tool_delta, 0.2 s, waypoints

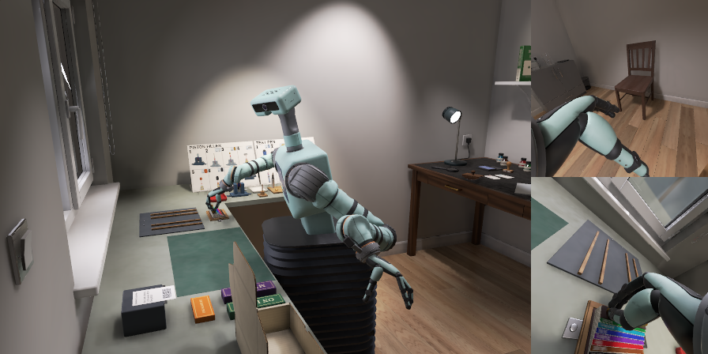R -264 603 1812, -7 100 -2, -99 -7 14, 1, tips 13 32 103, 20 42 104, 7 50 105. L 285 534 864, -18 82 -54, -94 2 34, 81, tips 13 10 103, 18 -89 104, 3 -90 105. Base. Camera 649, -1 24 97, 100 2 0

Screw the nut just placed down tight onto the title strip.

R499499504501500501499t501510497i499497499m498490496 L500501499500500500500t500500500i500500500m500500500 B500500500
